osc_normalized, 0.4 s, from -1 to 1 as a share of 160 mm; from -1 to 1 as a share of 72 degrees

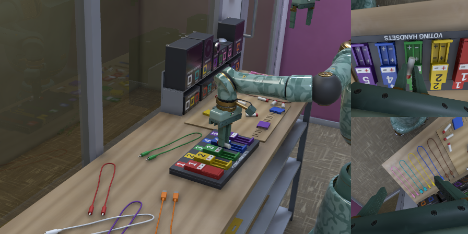R 480 -185 1110, 0 0 -100, 19 98 0, 110. L 342 610 864, 0 -1 -100, 10 99 -1, 13. Base. Camera -379 1810 1555, 56 -73 -40, -78 -62 4

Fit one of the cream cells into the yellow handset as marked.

[0.000, 0.000, 0.000, 0.000, 0.000, 0.000, -1.00, -0.182, 0.405, -0.045, -0.002, -0.006, 0.182, 0.85, 0.000, 0.000, 0.000]
